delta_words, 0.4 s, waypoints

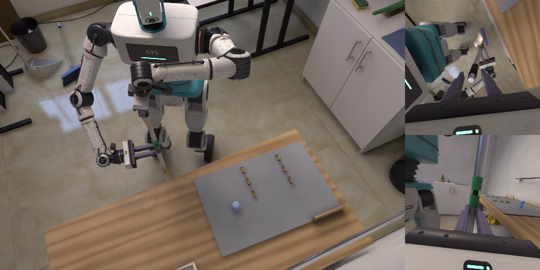R -238 1257 657, 97 0 23, 23 0 -97, 21. L -249 920 654, -20 95 23, -5 22 -97, 52. Base. Camera 1309, -2 87 50, 100 3 0

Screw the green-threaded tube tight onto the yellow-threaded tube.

R right 0 tipaway 0 close 21 L down 5 tipaway 4 ccw 50 tipright 14 B500500500
